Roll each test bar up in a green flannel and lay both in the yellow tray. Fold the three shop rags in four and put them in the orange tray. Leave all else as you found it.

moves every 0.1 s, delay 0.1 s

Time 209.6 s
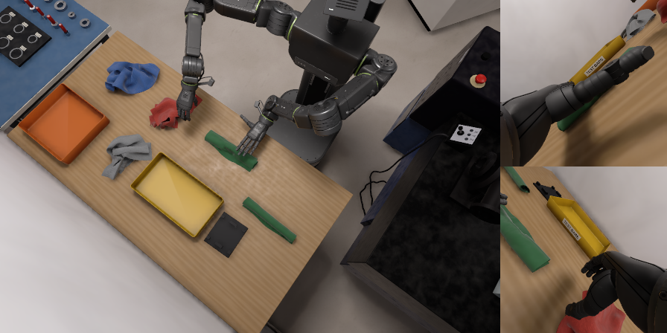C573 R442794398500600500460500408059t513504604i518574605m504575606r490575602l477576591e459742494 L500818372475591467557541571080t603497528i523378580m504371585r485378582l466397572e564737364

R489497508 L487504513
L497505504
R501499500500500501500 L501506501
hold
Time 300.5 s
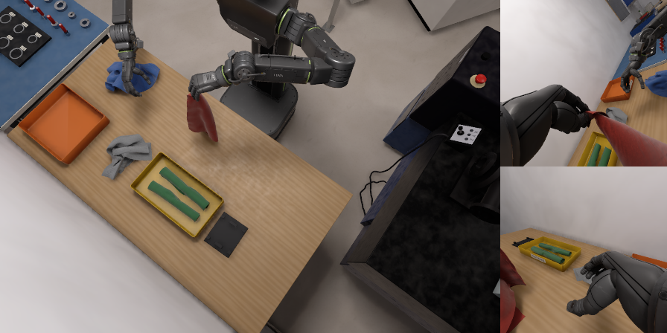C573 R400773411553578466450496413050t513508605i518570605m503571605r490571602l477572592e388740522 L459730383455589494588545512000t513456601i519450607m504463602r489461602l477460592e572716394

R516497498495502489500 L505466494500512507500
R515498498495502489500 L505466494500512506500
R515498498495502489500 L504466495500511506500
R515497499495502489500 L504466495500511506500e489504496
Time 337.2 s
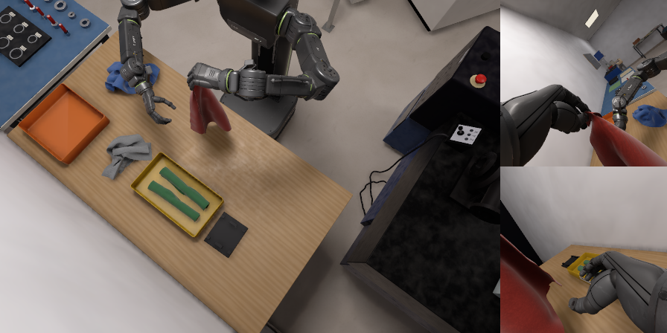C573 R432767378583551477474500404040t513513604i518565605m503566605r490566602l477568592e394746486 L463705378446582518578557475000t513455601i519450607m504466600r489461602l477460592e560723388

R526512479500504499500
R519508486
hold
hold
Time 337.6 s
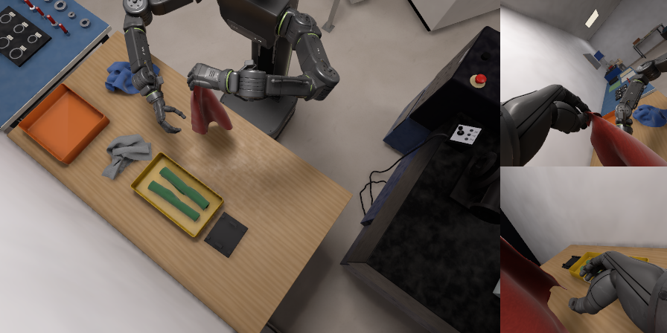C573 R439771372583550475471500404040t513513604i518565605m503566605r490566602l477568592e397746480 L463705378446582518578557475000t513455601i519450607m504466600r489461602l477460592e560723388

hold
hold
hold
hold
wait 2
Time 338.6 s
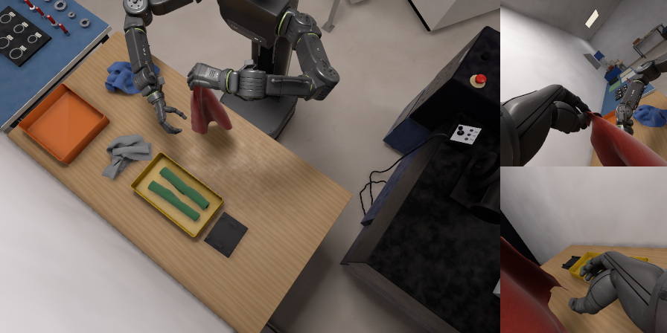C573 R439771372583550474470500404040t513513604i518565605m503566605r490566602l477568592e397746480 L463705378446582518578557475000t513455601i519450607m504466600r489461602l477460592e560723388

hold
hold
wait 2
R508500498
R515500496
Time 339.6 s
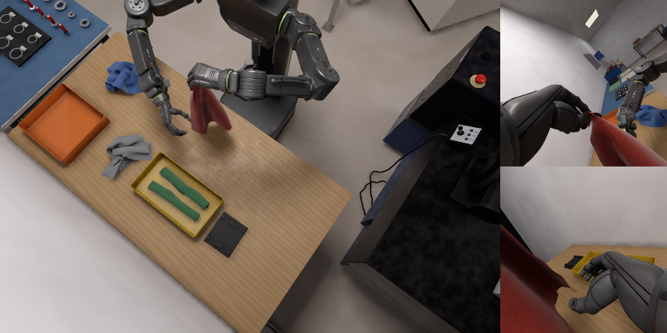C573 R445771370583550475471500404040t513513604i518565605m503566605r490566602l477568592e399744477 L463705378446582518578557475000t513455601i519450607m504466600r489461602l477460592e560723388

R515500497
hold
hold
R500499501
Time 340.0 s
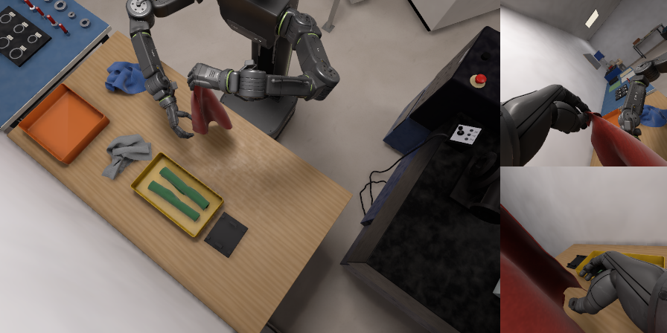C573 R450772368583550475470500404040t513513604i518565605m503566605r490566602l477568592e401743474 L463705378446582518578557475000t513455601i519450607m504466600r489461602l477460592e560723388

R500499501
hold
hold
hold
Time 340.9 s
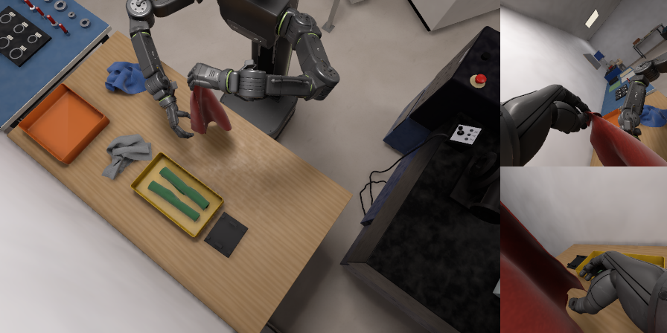C573 R450771368583550475470500404040t513513604i518565605m503566605r490566602l477567592e401742474 L463705378446582518578557475000t513455601i519450607m504466600r489461602l477460592e560723388

Rt500505500i500495500m500496500r500495500l500496500
Rt500505500m500496500
Rt500504500i500495500m500496500r500495500l500496500
Rt500504500i500495500m500496500r500495500l500496500
Ri500495500m500496500l500496500
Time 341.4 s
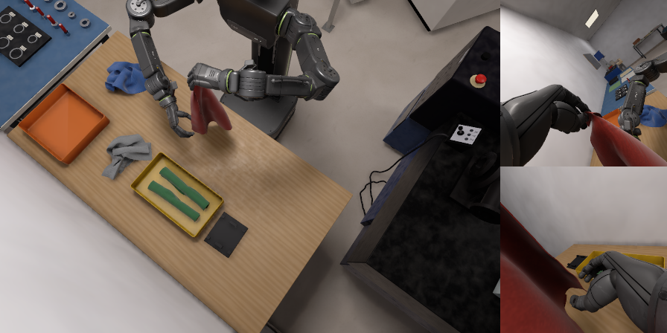C573 R450771368583550475470500404031t513517604i518560605m503562605r490561602l477563592e401742474 L463705378446582518578557475000t513455601i519450607m504466600r489461602l477460592e560723388

Rt500504500i500495500m500496500r500496500l500495500
Rt500504500i500495500m500496500r500496500l500495500
Rt500504500i500495500m500496500r500496500l500495500
Rt500504500i500495500m500496500r500496500l500494500
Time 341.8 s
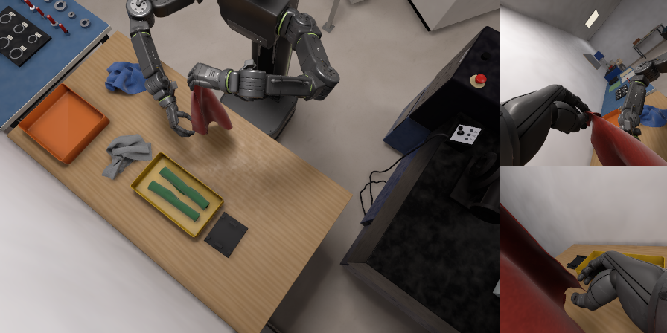C573 R450771368583550475470500404020t513522604i518553605m503556605r490555602l477557592e401742474 L463705378446582518578557475000t513455601i519450607m504466600r489461602l477460592e560723388

Rt500504500i500495500m500496500r500496500l500494500
Rt500504500i500495500m500496500r500496500l500494500
Rt500504500i500495500m500496500r500495500l500494500
Rt500504500i500495500m500496500r500495500l500494500
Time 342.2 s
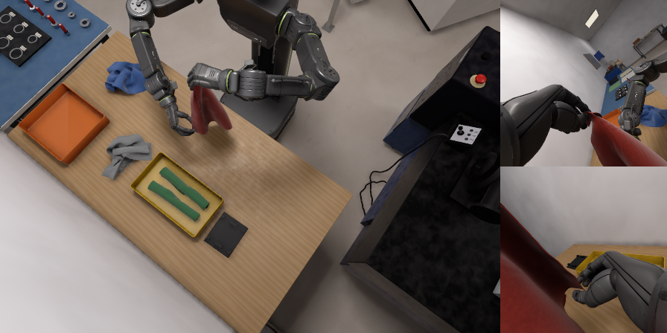C573 R450771368583550475470500404011t513526604i518548605m503552605r490550602l477550592e401742474 L463705378446582518578557475000t513455601i519450607m504466600r489461602l477460592e560723388

Rt500504500i500494499m500496500r500495500l500494500
Rt500505500i500494499m500495500r500495500l500494500
Rt500505500i500495499m500495500r500495500l501495499
Rt500505500m500495500r500495500
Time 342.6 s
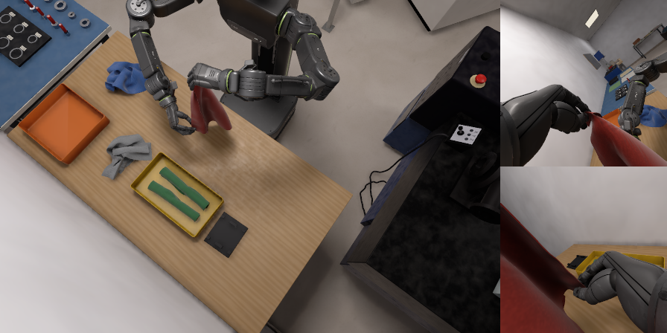C573 R450771368583550475470500404001t513530605i518542606m503546605r490544602l476542592e401742474 L463705378446582518578557475000t513455601i519450607m504466600r489461602l477460592e560723388

Rt500507499m500495500r500495500
Rt500508499m500495500
Rt500507499i499497499m500498500
Rt502520492i498489495m500495497
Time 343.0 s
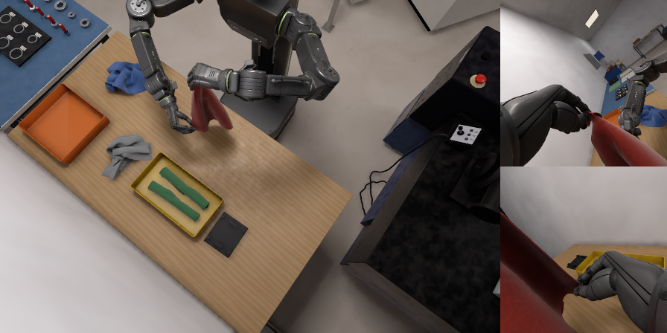C573 R450771368583550474470500404000t513531606i519542606m503542606r490538602l477540591e401742474 L463705378446582518578557475000t513455601i519450607m504466600r489461602l477460592e560723388

Rt504534483i497481491m501491495
Rt506542474i496476487m501488493
Rt506540474
hold
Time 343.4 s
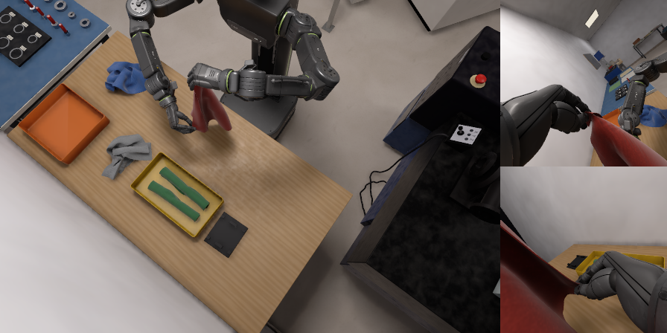C573 R450771368583550475470500404000t513534605i518540605m504542606r490538602l477540591e401742474 L463705378446582518578557475000t513455601i519450607m504466599r489461602l477460592e560723388

hold
hold
hold
hold
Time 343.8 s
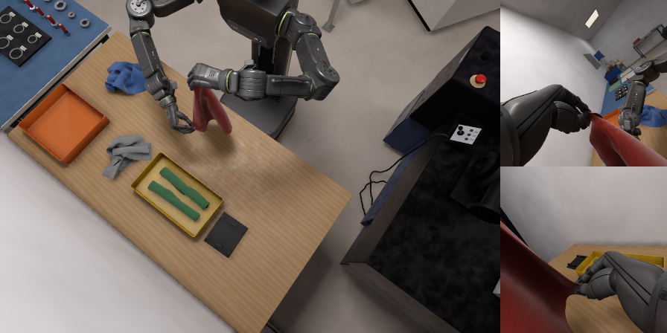C573 R450771368583550475470500404000t513534605i518540605m504542606r490538602l477540591e401742474 L463705378446582518578557475000t513455601i519450607m504466599r489461602l477460592e560723388

hold
hold
hold
hold
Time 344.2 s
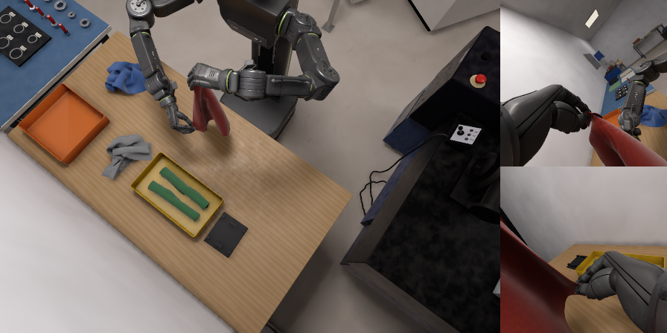C573 R450771368583550475470500404000t513534605i518540605m504542606r490538602l477540591e401742474 L463705378446582518578557475000t513455601i519450607m504466599r489461602l477460592e560723388

hold
hold
hold
hold
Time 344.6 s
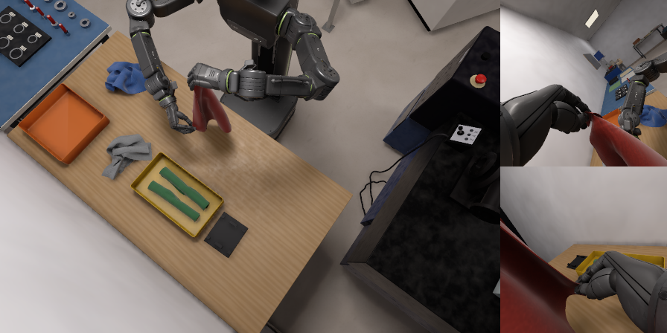C573 R450771368583550474470500404000t513534605i518540605m504542606r490538602l477540591e401742474 L463705378446582518578557475000t513455601i519450607m504466599r489461602l477460592e560723388

hold
hold
hold
hold
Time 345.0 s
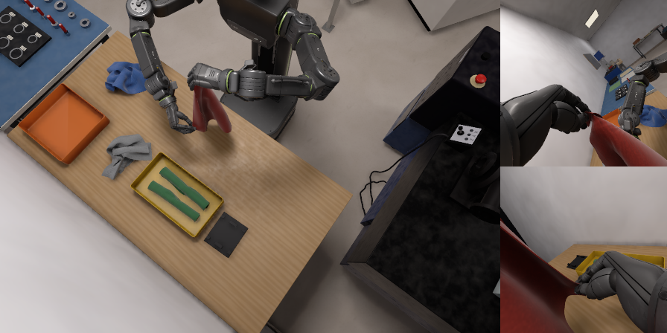C573 R450771368583550474470500404000t513534605i518540605m504542606r490538602l477540591e401742474 L463705378446582518578557475000t513455601i519450607m504466599r489461602l477460592e560723388

hold
R495496504500501502500 L501497500500498500500
R490493507501503505500 L502495498500496499500
R485490510502504508500 L503493495500494498500
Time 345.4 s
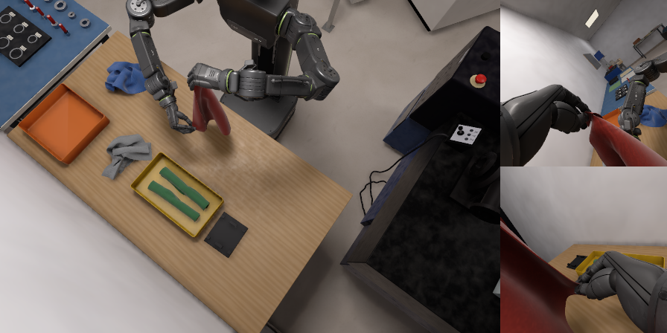C573 R449771368582551474470500405000t513534605i518540605m504542606r490538602l477540591e400740475 L463704377446582517578557475000t513455601i519450607m504466599r489461602l477460592e561722389

R483488512502505509500e501465510 L504492493500492498500e502490504
R481486513502506510500e503461512 L503492491500491497500e502489505
R480485515503506512500 L503493490500491497500
R479483516503506513500 L502495488500490497500
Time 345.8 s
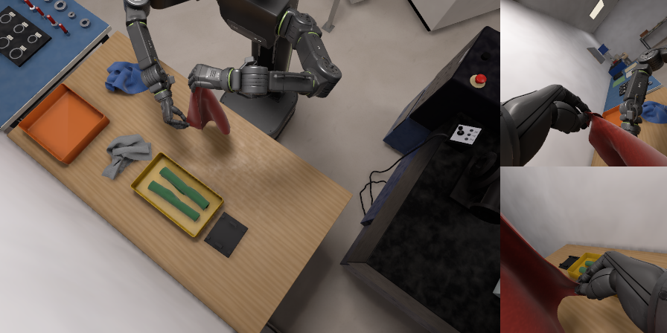C573 R443767372574560470464498407000t512535605i518540605m505542606r490538602l477540591e401727480 L464702374447584512582555483000t513455601i519450607m504466600r489461602l477460592e562719390

R478481517504507513500 L501496487500490497500
R477480518504508514500 L499498486500489497500
R478479520504508515500 L499499485500488497500
R478478520504508515500 L498502484500488496500
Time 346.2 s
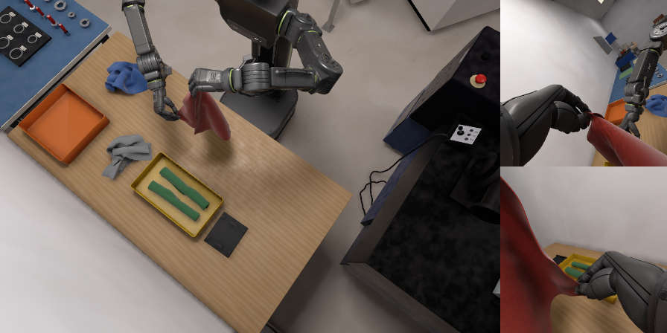C573 R434761377561572467456496410000t512535605i518540605m505542606r490538602l477540591e405711486 L464701369449586507585552494000t513455601i519450607m504466600r489461602l477460592e561716391

R479477520504508515500e519463517 L497504484500487496500
R480477520504508516500e516470517 L495508483500487496500
R480478520504509516500e512477518 L494510483500487497500
R481478520504509516500e509482517 L492514483500487496500
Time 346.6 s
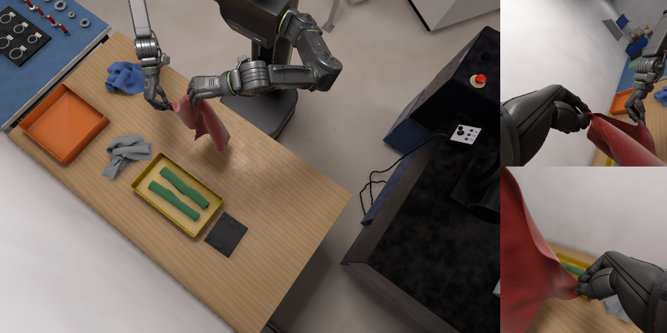C573 R426754384544583465449491415000t512535605i518540605m505542606r490538602l477540591e411699493 L463703362452588500588547507000t513455601i519450607m504466600r489461602l477460592e560714392

R483479519504509516500e508485515 L491516483500487496500
R484479518504509516500e507488514 L490518484500487496500
R485480518504508516500e505491512 L489521484500488497500
R487480517504508516500e504493510 L488523485500488497500
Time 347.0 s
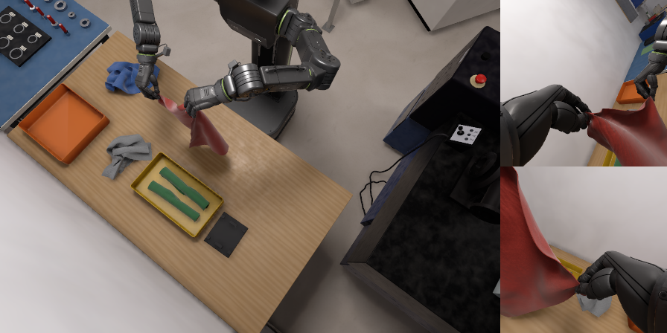C573 R419747390523591465442484420000t512535605i518540605m505542606r490538602l477540591e413694499 L460709356457590493588543521000t513455601i519450607m504466600r489461602l477460592e558714392

R488482516504508516500e503495507 L487525486500488496500
R490483514504508515500e502496505 L487525487500488496500
R491484513504508514500t506538475e501498503 L486526488500488497500
R493485513504507513500e500499501 L486526488500489497500
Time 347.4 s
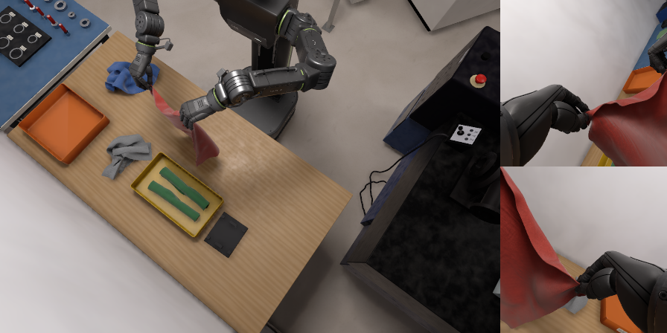C573 R414741396503595468438477425000t512536605i518540605m504542606r490538602l477540591e414692502 L456718350463592488586539533000t513455600i519449607m504466600r489461602l477460592e555713392

R494486512503507512500e500500500 L485526489500490497500
R496487510503506512500e501499499 L485524490500491497500
R496488509503506511500e503499498 L486522491500491497500
R498489508502505510500e504498497 L487520492500492498500
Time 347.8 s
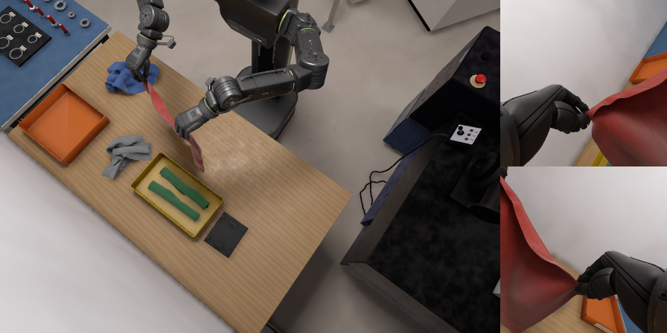C573 R411736399487595472436470429000t512536605i518541605m504542606r490538602l477540591e414692502 L450728346468593485583536544000t513455600i519449607m504466600r489461602l477460592e550713392

R499490508502505508500e503498498 L488517494499493498500
R500493506501503505500 L492511496
hold
hold
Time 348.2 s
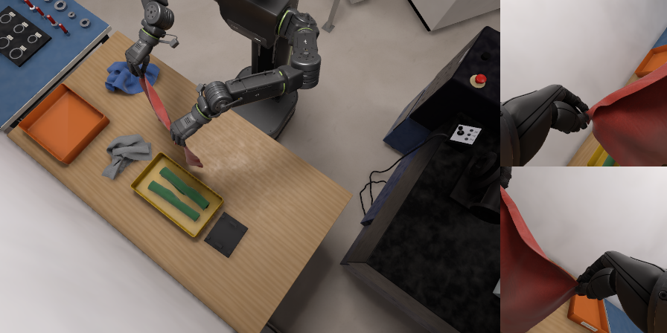C573 R410733401477594475436466431000t512536605i518541605m504542606r490538602l477540591e415691502 L447733343471594482580534549000t513455600i519449607m504466600r489461602l477460592e546713392

hold
hold
hold
hold
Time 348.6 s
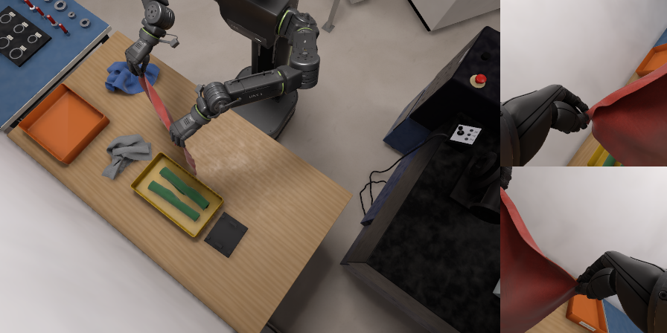C573 R410733402477594475436466431000t512536605i518541605m504542606r490538602l477540591e415691502 L447733343471594482580534549000t513455600i519449607m504466600r489461602l477460592e546713392

R501500501 L500499502
R501501501
hold
L501500502
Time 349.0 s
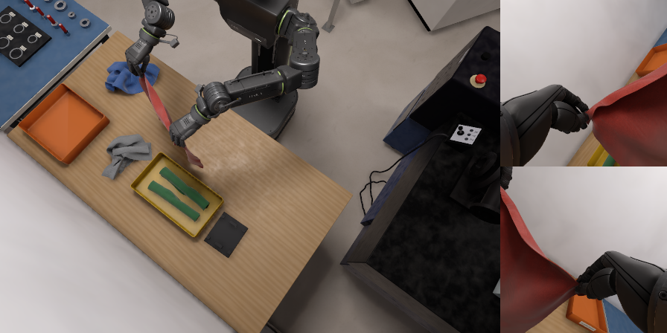C573 R410734401477594475436466431000t512536605i518541605m504542606r490538602l477540591e415691502 L446733343471594482580534549000t513455600i519449607m504466600r489461602l477460592e546713392

hold
hold
hold
hold
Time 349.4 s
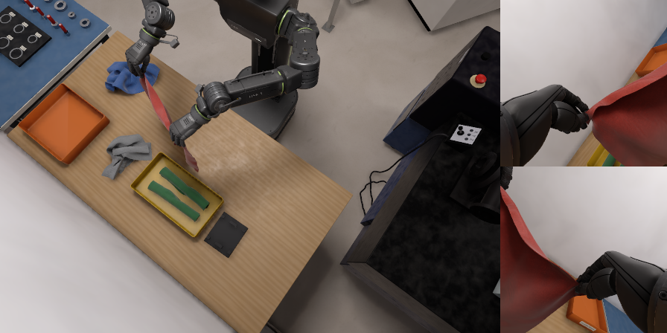C573 R410734401477594475436466431000t512536605i518541605m504542606r490538602l477540591e415691502 L446734343471594482580534549000t513455600i519449607m504466600r489461602l477460592e546713392

hold
hold
hold
hold
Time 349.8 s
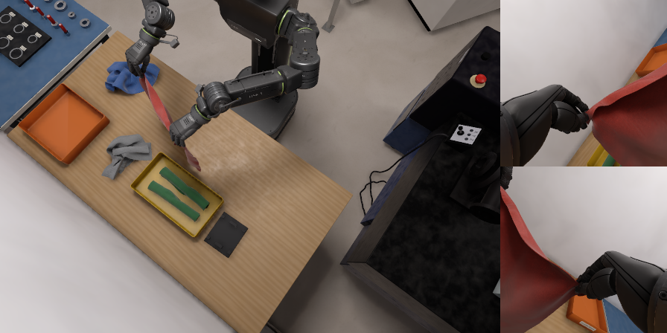C573 R410734401477594475436466431000t512536605i518541605m504542606r490538602l477540591e415691502 L446734343471594482580534549000t513455600i519449607m504466600r489461602l477460592e546713392

hold
hold
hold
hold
